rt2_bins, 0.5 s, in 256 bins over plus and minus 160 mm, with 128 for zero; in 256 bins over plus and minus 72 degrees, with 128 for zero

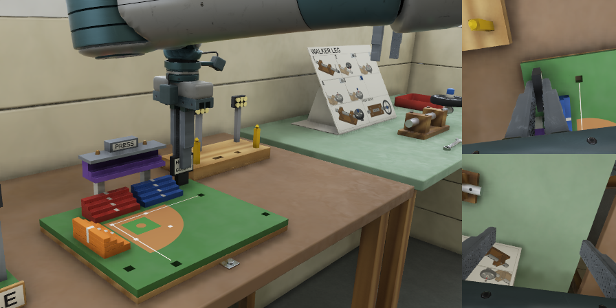R 472 -501 266, 0 0 -100, 0 100 0, 128. L 614 162 72, 0 0 -100, -100 8 0, 11. Base. Camera -19 803 367, 59 -75 -29, -78 -63 4

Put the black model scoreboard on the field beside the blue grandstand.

0 128 128 128 128 128 128 0 127 128 127 127 128 128 204 128 128 128
